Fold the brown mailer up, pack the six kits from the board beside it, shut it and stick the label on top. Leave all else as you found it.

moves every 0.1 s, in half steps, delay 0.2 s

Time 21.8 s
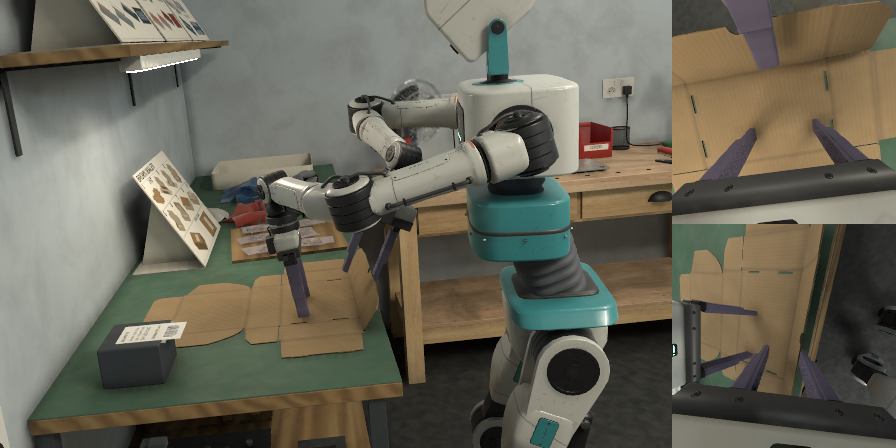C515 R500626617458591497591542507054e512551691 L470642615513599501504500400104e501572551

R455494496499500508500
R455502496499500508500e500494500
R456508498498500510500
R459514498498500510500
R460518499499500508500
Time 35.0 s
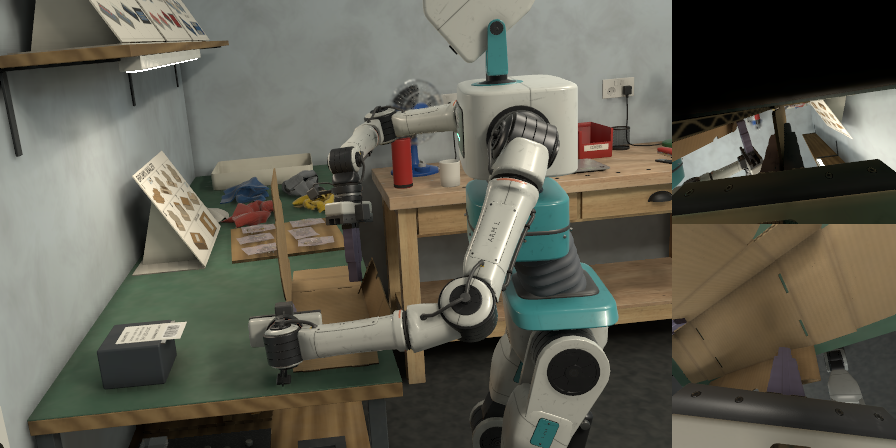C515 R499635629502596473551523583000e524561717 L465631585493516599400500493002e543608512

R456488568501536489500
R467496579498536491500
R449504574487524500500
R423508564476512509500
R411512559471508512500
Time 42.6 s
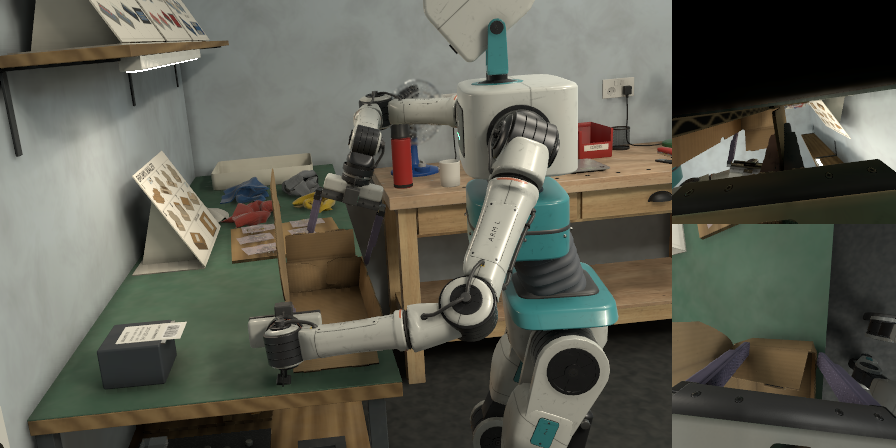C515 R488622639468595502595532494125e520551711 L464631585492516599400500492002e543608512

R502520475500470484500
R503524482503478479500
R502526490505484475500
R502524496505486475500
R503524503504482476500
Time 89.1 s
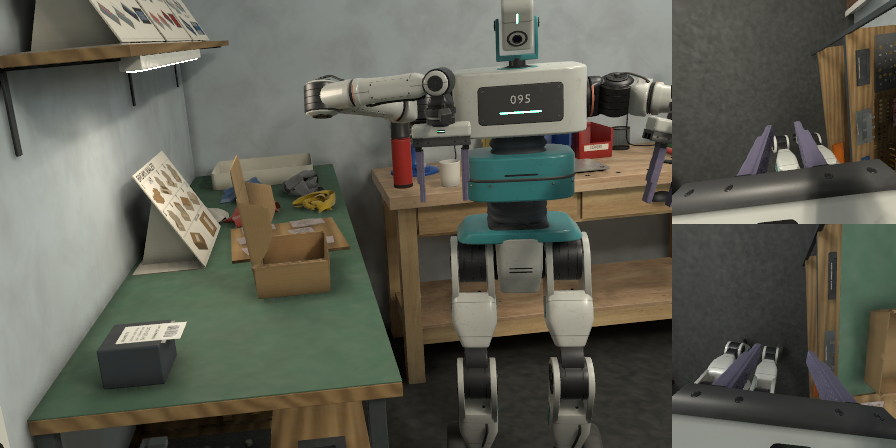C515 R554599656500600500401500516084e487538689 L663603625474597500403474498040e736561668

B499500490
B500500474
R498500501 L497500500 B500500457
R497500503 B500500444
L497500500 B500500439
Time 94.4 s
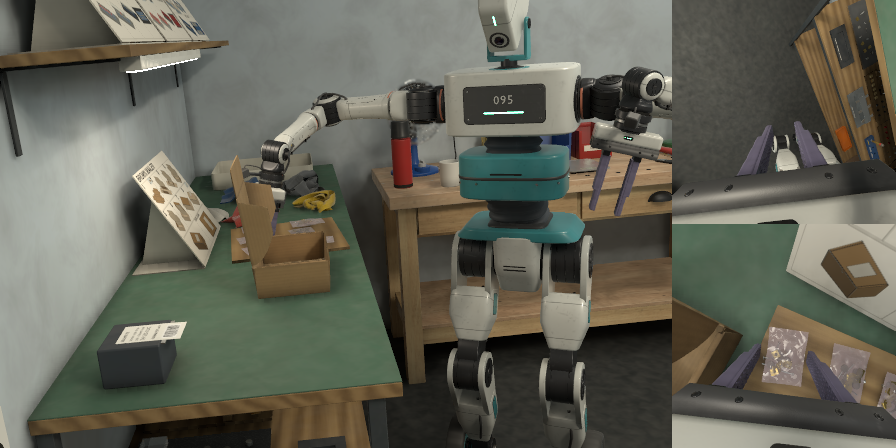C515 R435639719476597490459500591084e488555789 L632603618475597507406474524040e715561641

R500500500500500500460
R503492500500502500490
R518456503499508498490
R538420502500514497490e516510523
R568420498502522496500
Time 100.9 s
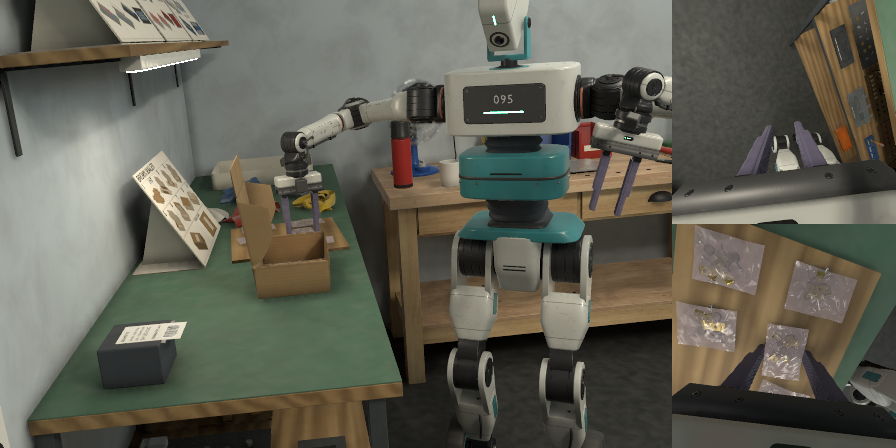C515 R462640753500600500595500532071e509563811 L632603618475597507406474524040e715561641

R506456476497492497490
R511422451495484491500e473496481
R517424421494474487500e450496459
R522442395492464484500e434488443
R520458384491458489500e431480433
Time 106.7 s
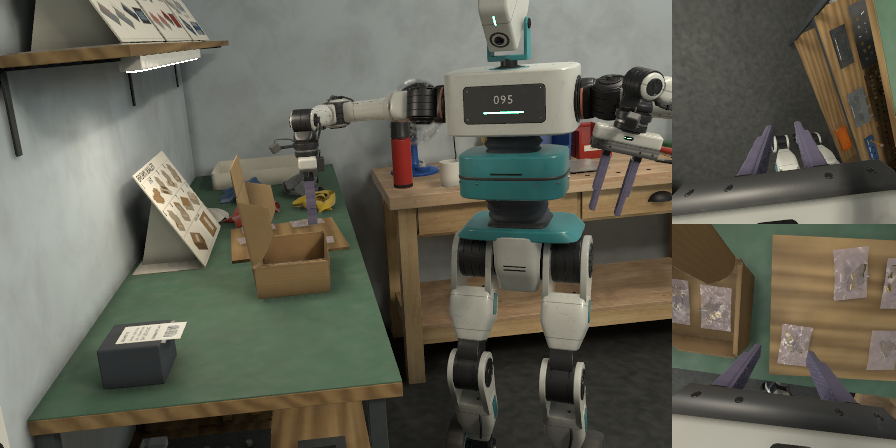C515 R472622726499600498494502600084e495559798 L632603618475597507406474524040e715561641

hold
hold
R498532501
R498564501
R497568503
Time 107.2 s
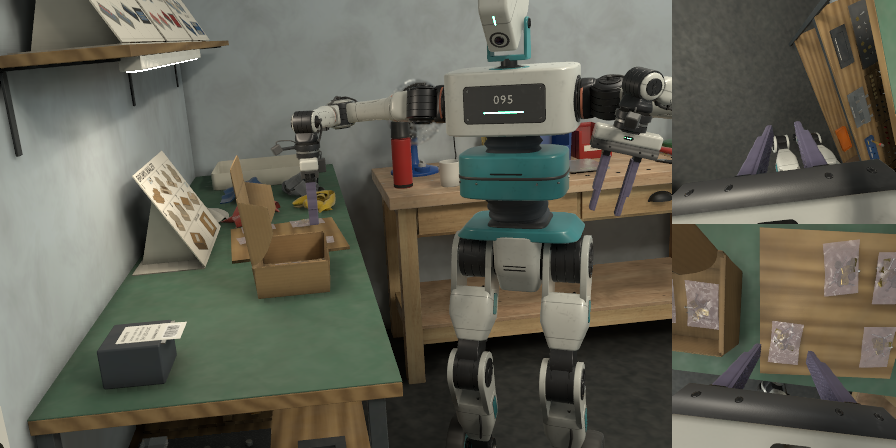C515 R473623729500600500494500600084e496560800 L632603618475597507406474524040e715561641

R498556501500498500500
R498538501e499504498
R497520500500500500460
R499508498498500501460
R500504500500500500460
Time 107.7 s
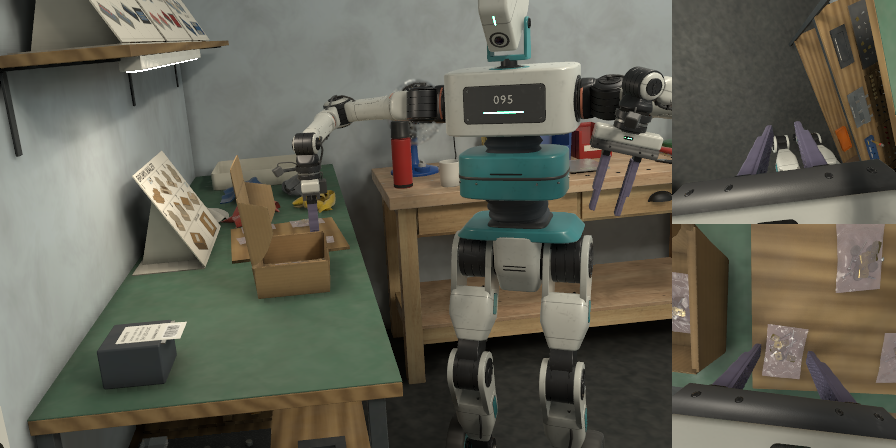C515 R472639729500600500493500600084e495559799 L632603618475597507406474524040e715561641

R501500502500500500460
R500500500500500500490
R500500500500500500490
R500492497500500500490
R501452486501502502500
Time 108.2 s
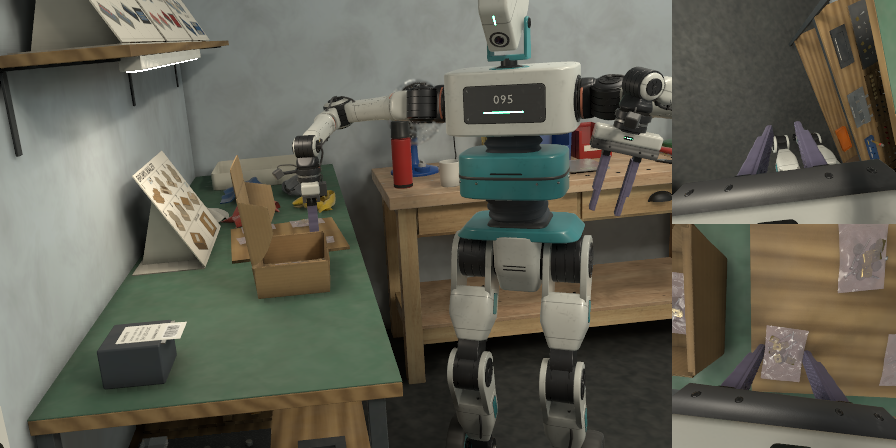C515 R472640729500600500493500600071e495559799 L632603618475597507406474524040e715561641

R504410471
R509404443502504506500
R509418417502506509500
R502442397501502507500
R493462386498500504500
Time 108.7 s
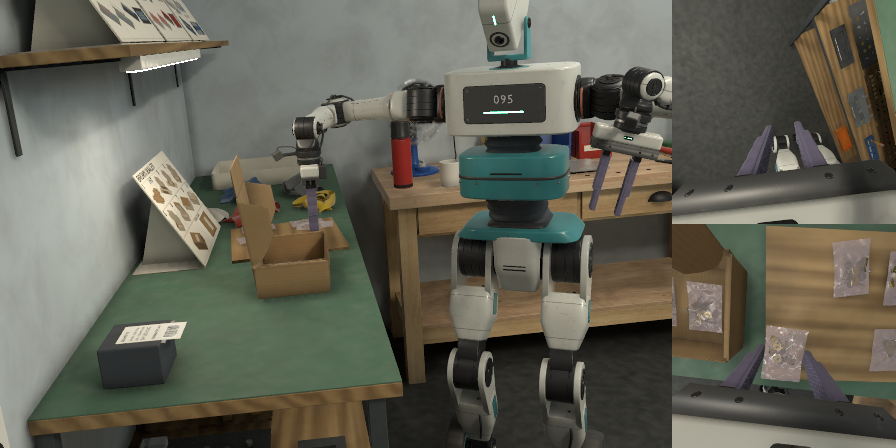C515 R473625722497600501495499600071e492558795 L632603618475597507406474524040e715561641

R477484386498498501500
R460502390496496498500
R444512396496494493500e479478400
R439514408497494490500e486480402
R458508444498496494500
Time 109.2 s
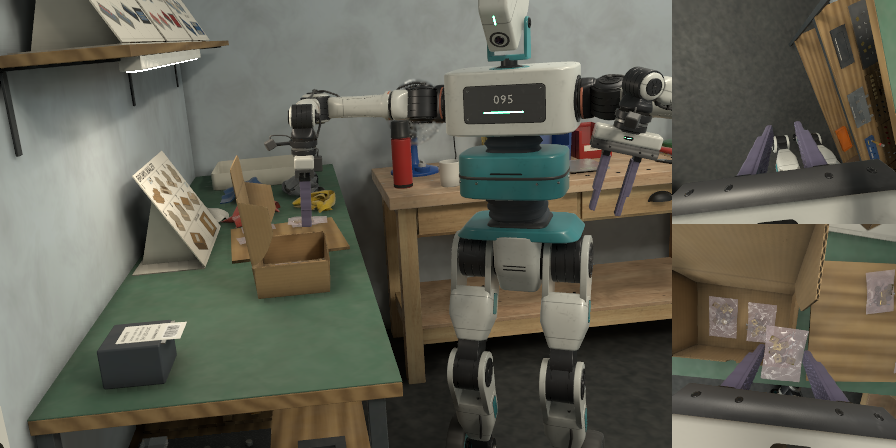C515 R469616692495600501495499600071e478551767 L632603618475597507406474524040e715561641

R483502483
hold
hold
R500502500
hold
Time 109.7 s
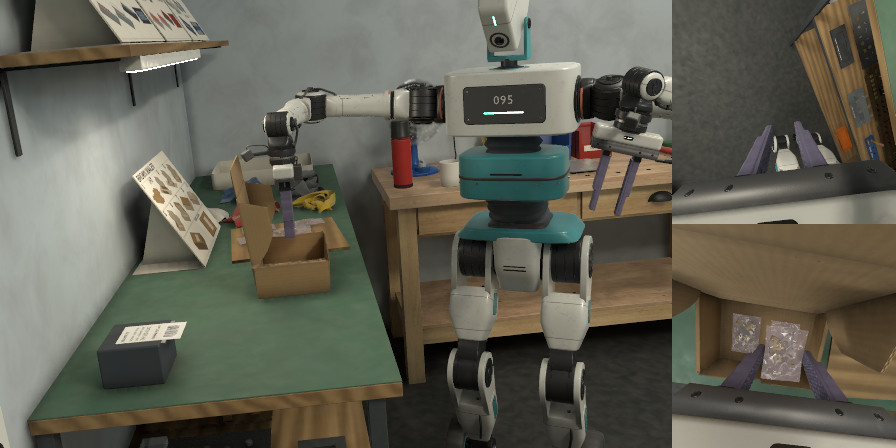C515 R460618680500600500492500600071e477548753 L632603618475597507406474524040e715561641

hold
hold
R500538500
R500572500
R499580498
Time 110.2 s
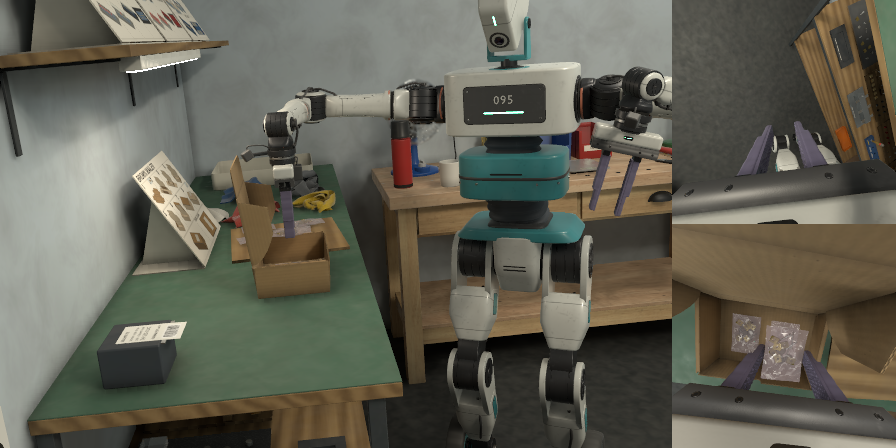C515 R460619680500600500492500600071e476548753 L632603618475597507406474524040e715561641

R499566498
R500544500
R500526500498500501514
R502512499500500500509
hold
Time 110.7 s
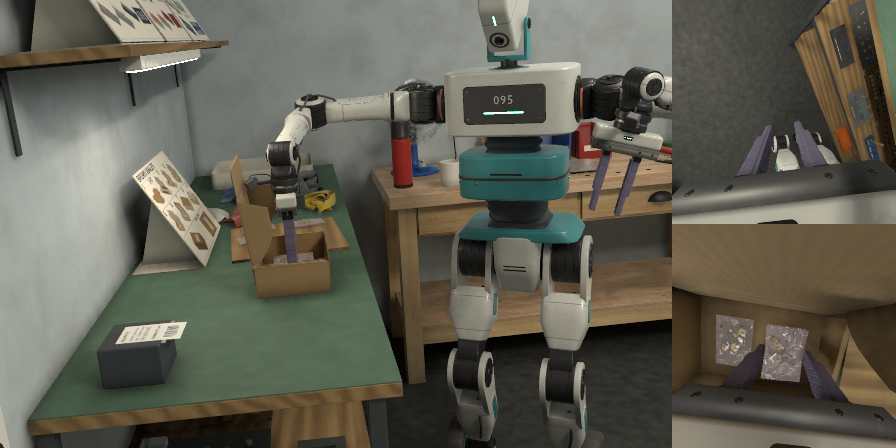C515 R460636679500600500492500600071e476552751 L632603618475597507406474524040e715561641

R500498500
hold
hold
R498492501
R499450508
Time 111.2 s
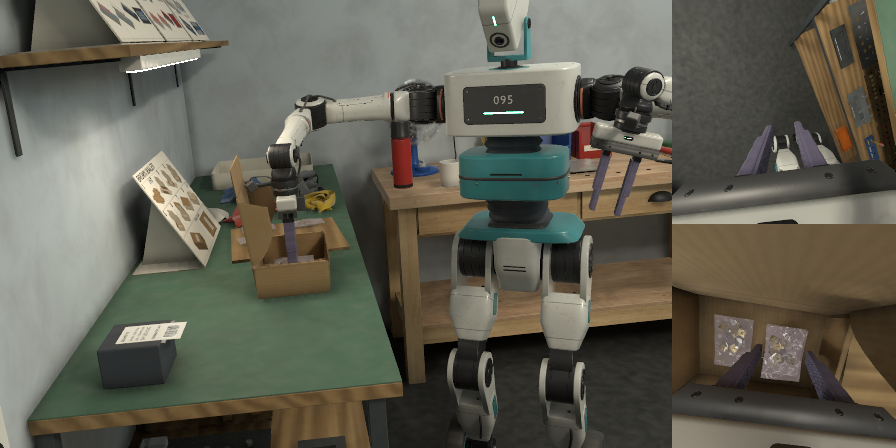C515 R460637679500600500492500600080e476553751 L632603618475597507406474524040e715561641

R498410520
R495412554499496498500
R491442589499492496500
R485470609500490494500
R481486618502490496500
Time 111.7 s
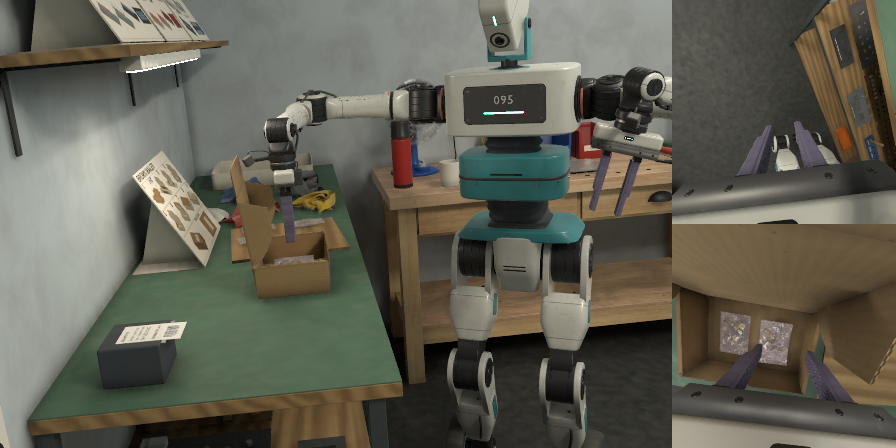C515 R459621688500600499490501600080e477550758 L632603618475597507406474524040e715561641

R477494619502488496500
R466496615500486497504
R451502606502484499500
R437508600500482500500e525516542
R422516591501486502500e518518524
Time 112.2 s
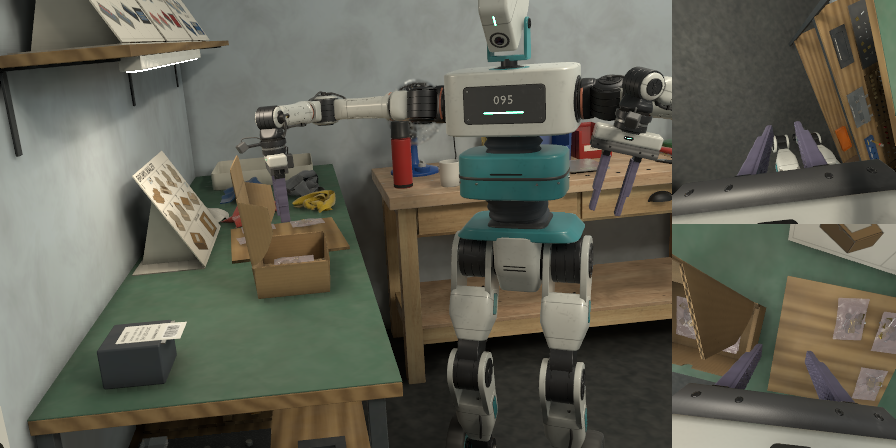C515 R452617719504600499479502598081e485554784 L632603618475597507406474524040e715561641

R414520585501490504500e507508512
R417524585502496506500e506502508
R430524585504500507500
R458514553
R486506517
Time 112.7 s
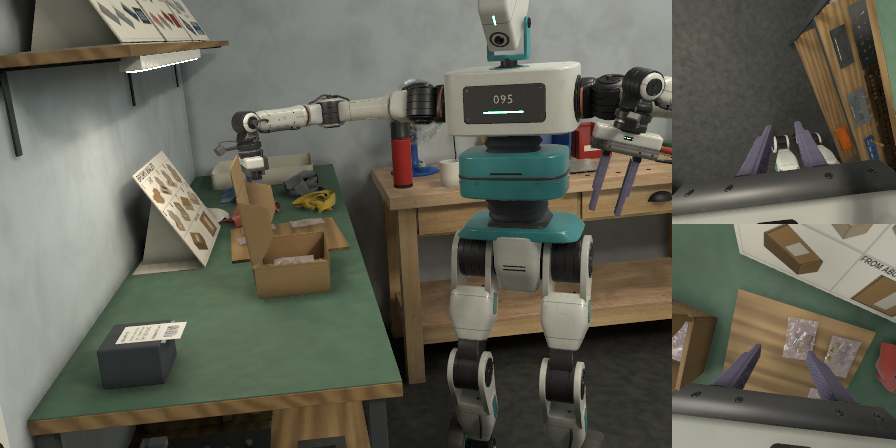C515 R431622744502600499469501595084e489557791 L632603618475597507406474524040e715561641

R497500500
hold
hold
hold
hold
R499500498
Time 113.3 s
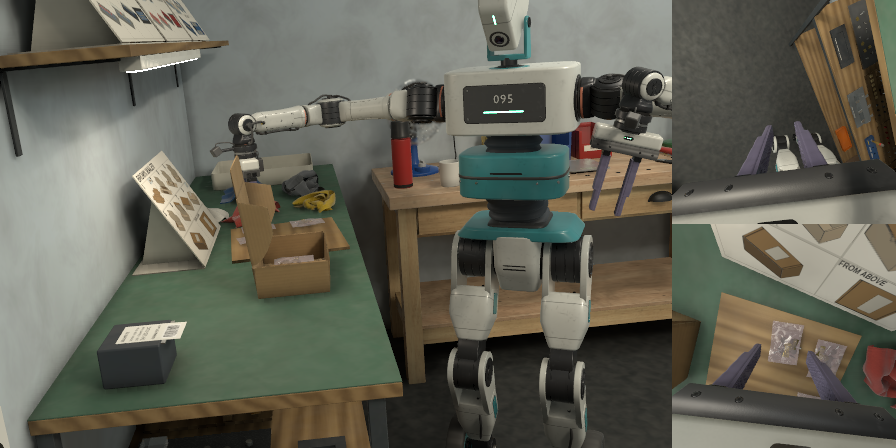C515 R428623748500600500469500595084e489557791 L632603618475597507406474524040e715561641

R500500497
hold
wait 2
R498532501
R498562501
R498568501
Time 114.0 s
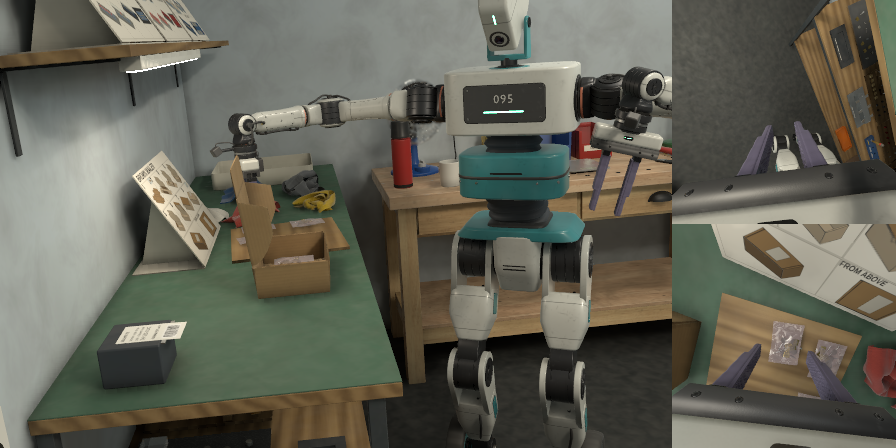C515 R428623748500600500470500595084e489557791 L632603618475597507406474524040e715561641

R498556501
R498538501
R500522500498500501460
R500510500498500501460
R500502500500500500460
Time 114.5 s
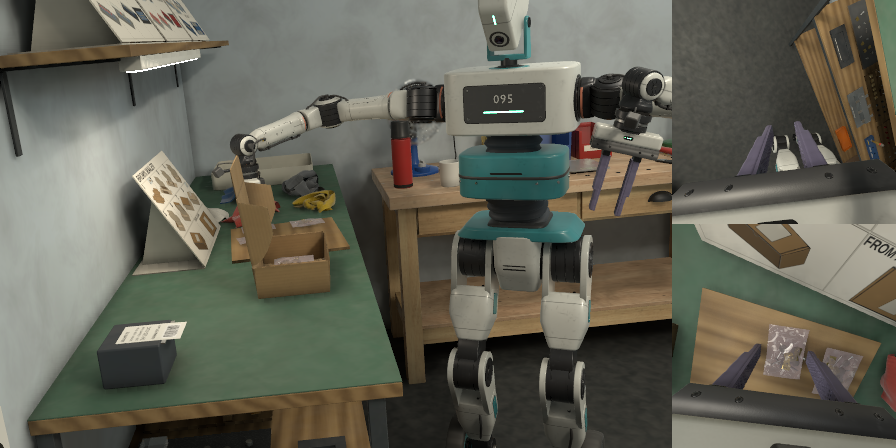C515 R427638749500600501470500595084e488557790 L632603618475597507406474524040e715561641

hold
R500500500500500500460
R500500500500500500490
R503494497500500500490
R516458484502500499490
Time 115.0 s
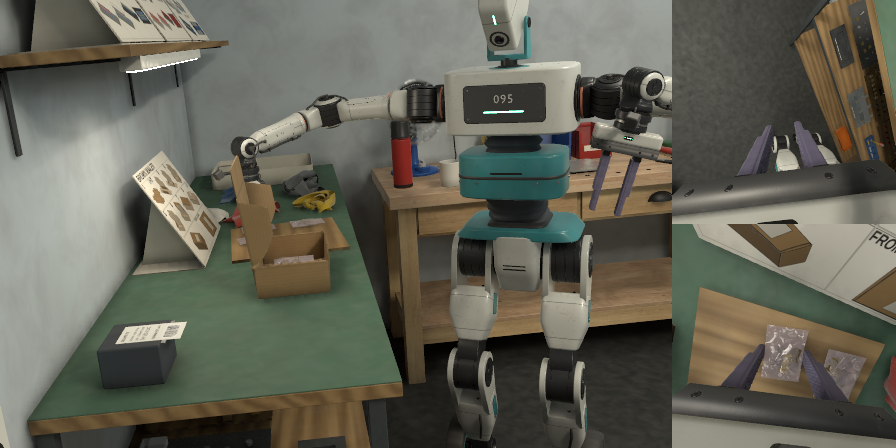C515 R427640748500600500470500595071e488557790 L632603618475597507406474524040e715561641

R533424467
R554428447504498499500e504506505
R570450428507498499500
R577462420507500499500
R580464418506500498500
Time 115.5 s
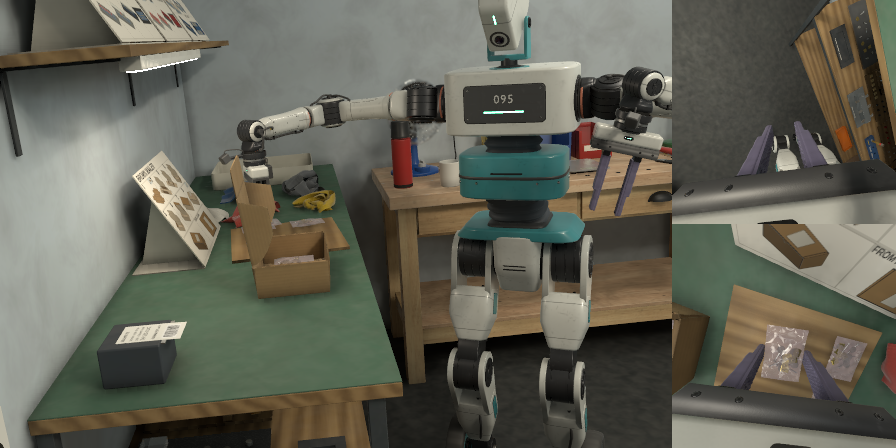C515 R436626739499600502469498595071e489557792 L632603618475597507406474524040e715561641

R578464416506500498500
R576468413504502499500
R571474407503504500500
R561478402501506502500
R548486395500508503500
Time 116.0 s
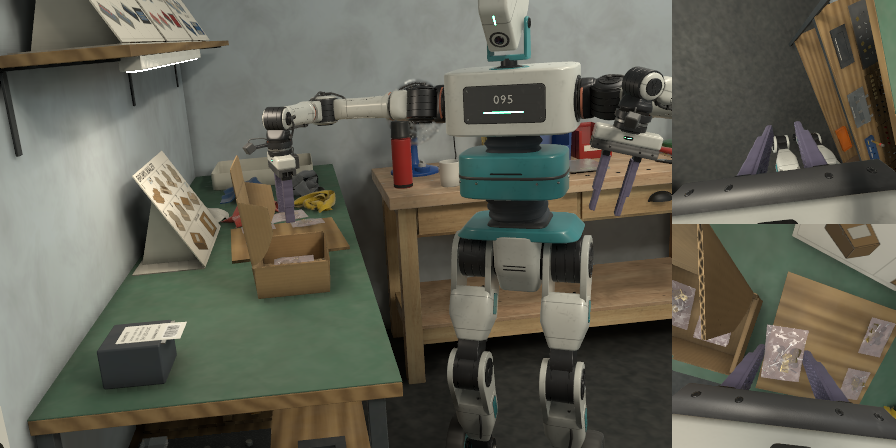C515 R457617716499600508470492595071e484554783 L632603618475597507406474524040e715561641

R531494388497512503500
R516502382493512501500e482476400
R504506380493512501500e489476400
R491508380492514499500
R485512382492514499500
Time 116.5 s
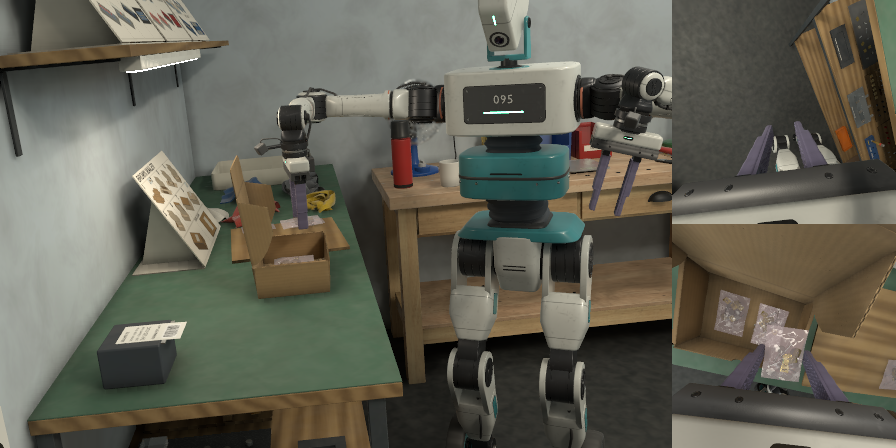C515 R466615686498600507480493598071e477549759 L632603618475597507406474524040e715561641

R481514380492512499500
R480512389492512499500
R488508432
R494502477496502501500
hold
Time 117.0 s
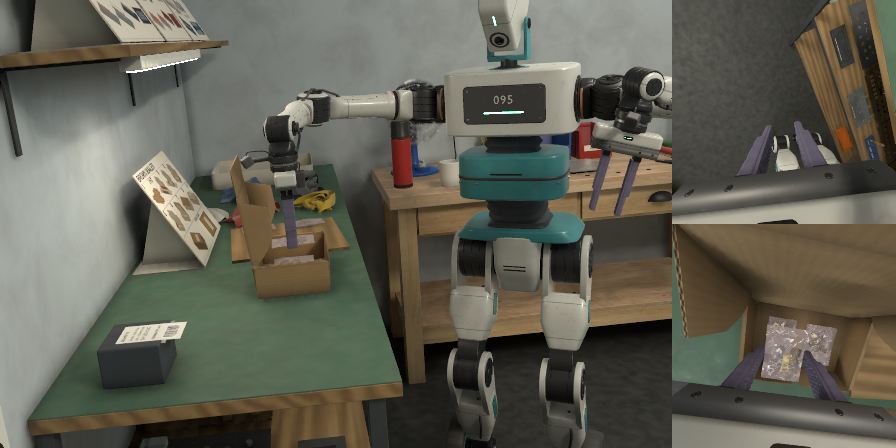C515 R463618655500600502492498600071e479547729 L632603618475597507406474524040e715561641

hold
hold
hold
R498538501
R498574501
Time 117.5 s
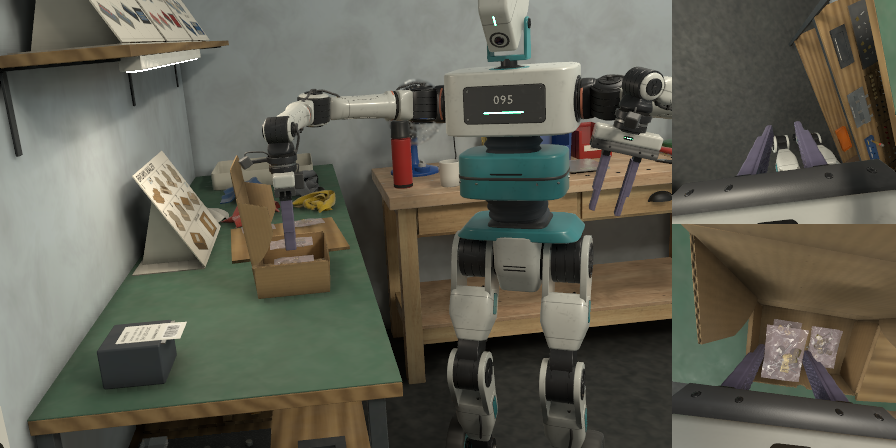C515 R462618654500600500492500600071e479547727 L632603618475597507406474524040e715561641

R498580501
R500566500e499518496
R500544500
R500524500498500501514
R500512500500500500509
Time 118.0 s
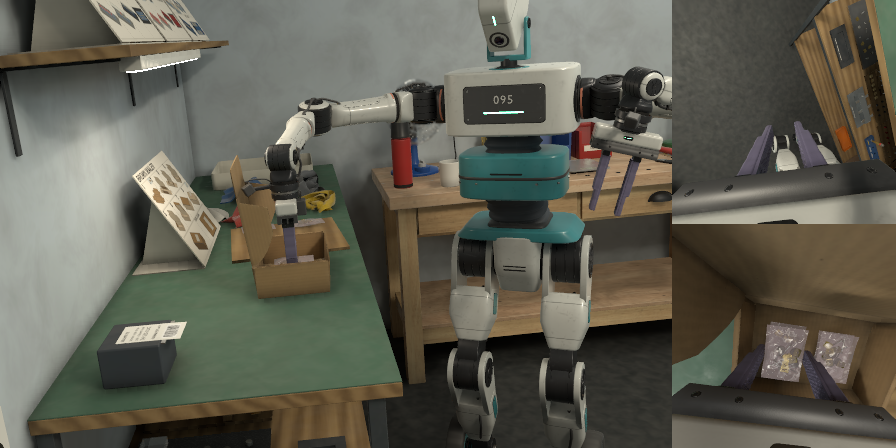C515 R462635654500600501492499600071e480553726 L632603618475597507406474524040e715561641

hold
hold
hold
hold
R501492502
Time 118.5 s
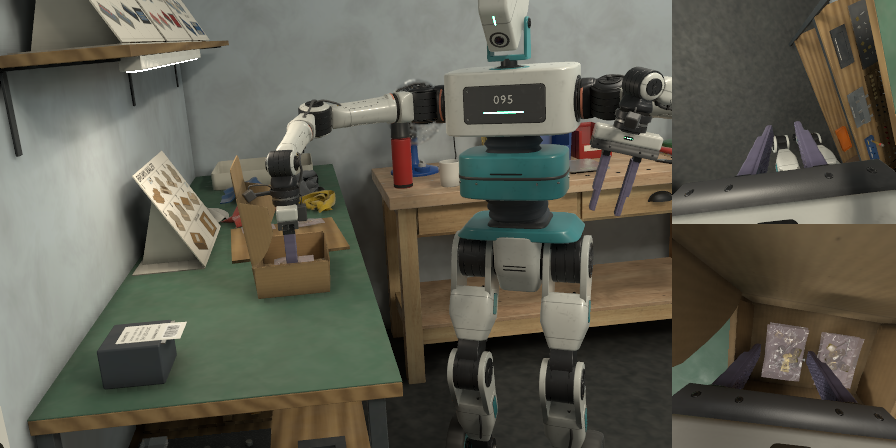C515 R462637654500600500492500600082e480554725 L632603618475597507406474524040e715561641

R501452507
R500412518
R501414551
R504442586500498500500
R503470607
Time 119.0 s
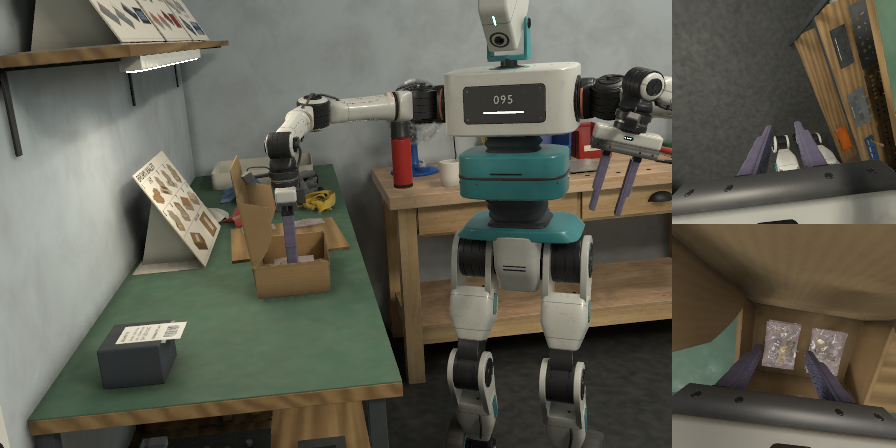C515 R462624657500600500492500600080e479550729 L632603618475597507406474524040e715561641

R503488615502498499500
R505496618502496499500
R505498618
R505498618502498499500
R505500618502498499500
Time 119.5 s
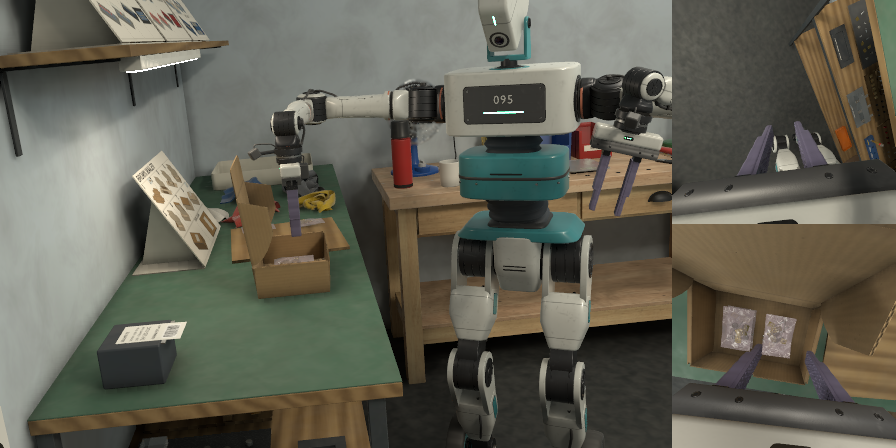C515 R463618687499600499489501599080e477550758 L632603618475597507406474524040e715561641

R504502617502498499500
R505502615502498499500e551526598
R505502618503498500500e558532595
R504504617501496502504e566530588
R503506615e572522583
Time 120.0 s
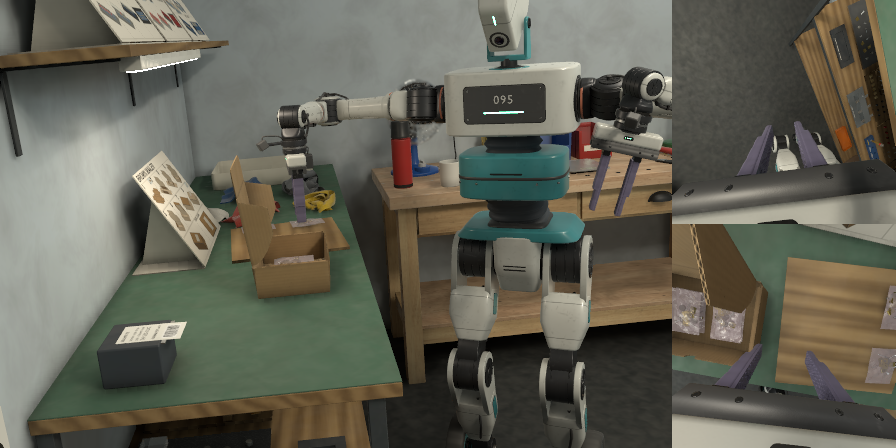C515 R465618719499600499487501599080e487556788 L632603618475597507406474524040e715561641

R503508615502498499500e574520573
R503510615502498499500e578518565
R500512615502496499500e576514554
R497514615502496499500e574508545
R494516614503496500500e570484540
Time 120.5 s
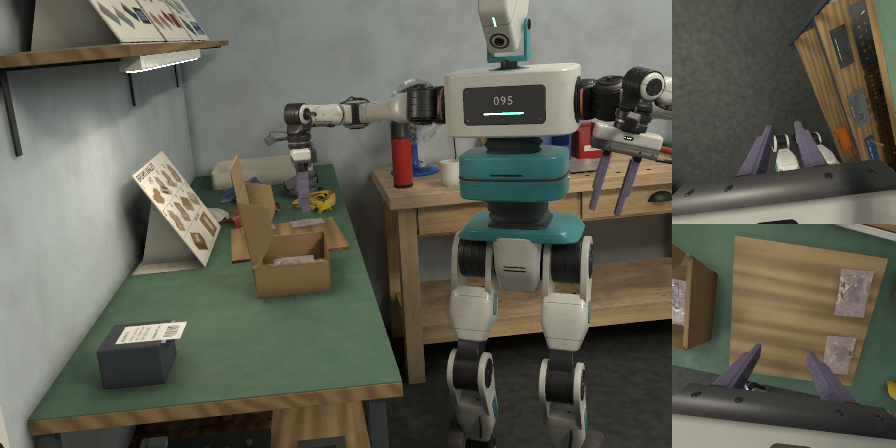C515 R466620751499600498485501599084e508563811 L632603618475597507406474524040e715562641

R493514616504494499500
R491510607503492497500
R491506565502494499500
R497502521
R500498500501500502500
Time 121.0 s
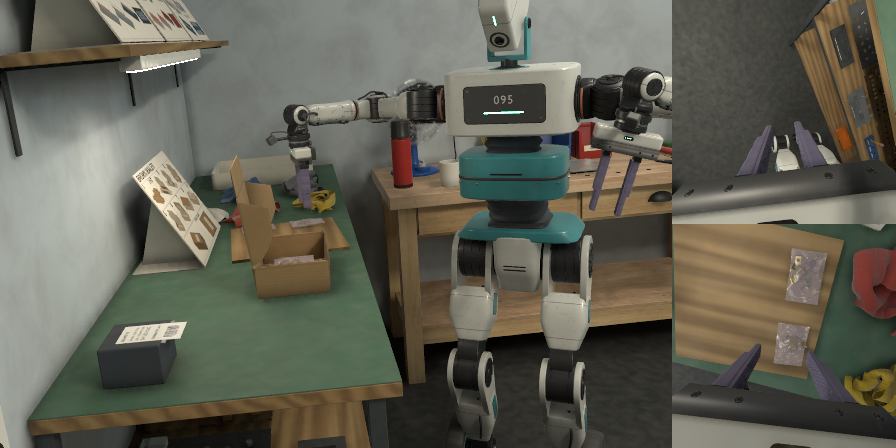C515 R464624781500600499479501598084e526560821 L632603618475597507406474524040e715561641

hold
R500500500
hold
R500506500
R500532500
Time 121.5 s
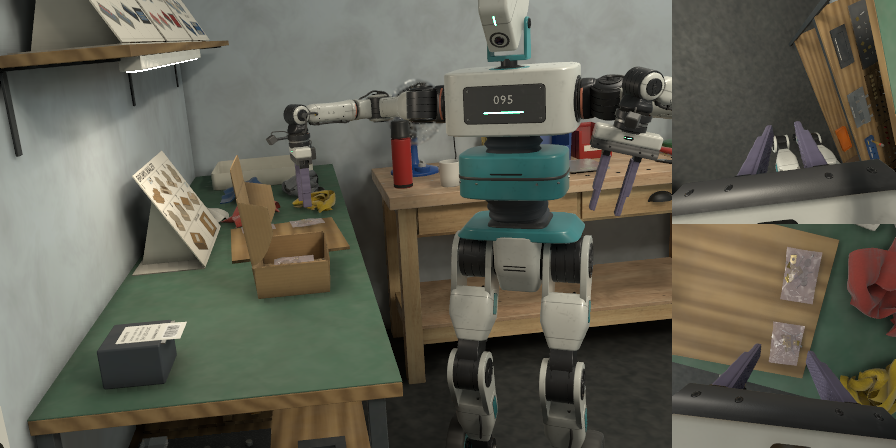C515 R464623782500600500479500598084e527560821 L632603618475597507406474524040e715561641

R500560503e500520497
R498566504e500522497
R497556503e502516499
R498538501e500502500
R500522500500502500460e497494500
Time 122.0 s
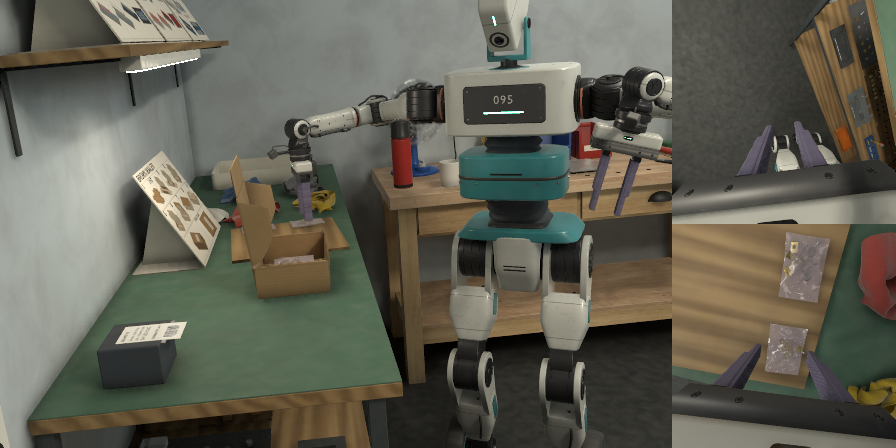C515 R463635782500600500479500598084e527563821 L632603618475597507406474524040e715561641

R500510500500502500460e497492500
R500502500500500500460
R500498500500500500460
R500492497500500500490
R502462477498500501490
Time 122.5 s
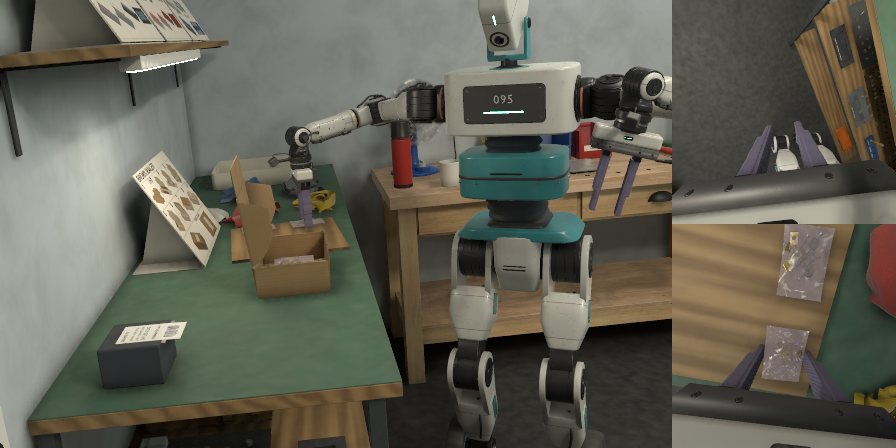C515 R463640782500600500479500598071e527562821 L632603618475597507406474524040e715561641

R503434451498502501490e482488494
R504442421500504500500e462494485
R506464398498506501500e445496475
R511476389497506500500e442498471
R517476389497506500500e441500466
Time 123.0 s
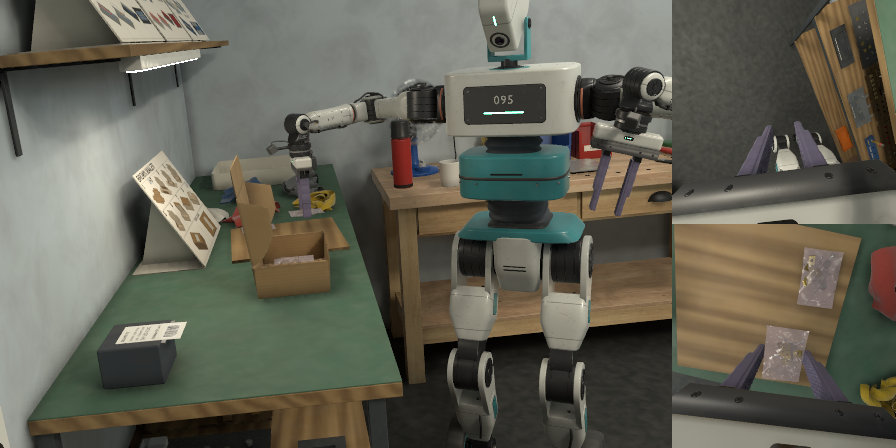C515 R464628769499600499481500598071e523561819 L632603618475597507406474524040e715561641

R521474391e436498457
R524474391497504500500e432494450
R524474391499506498500e428488443
R521476391500506500500e425484430
R508482389500504500500e425484417
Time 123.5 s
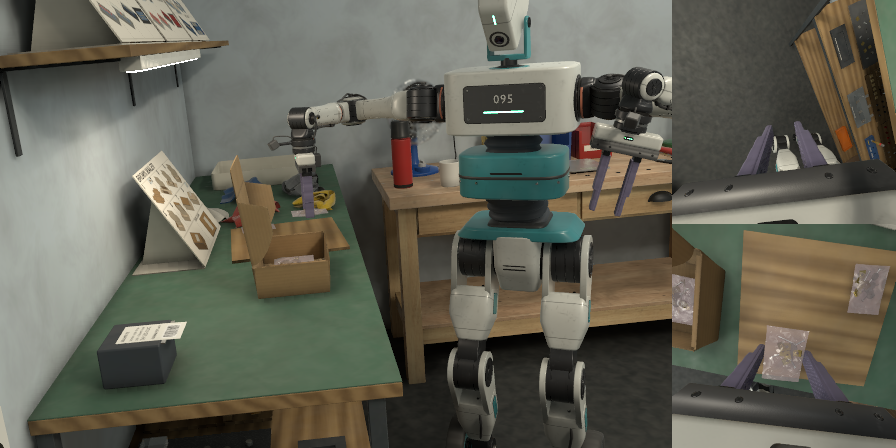C515 R469622739498600499487501599071e505559809 L632603618475597507406474524040e715561641

R497488388
R487492388499502498500
R478496390500504500500
R471498391
R466500390
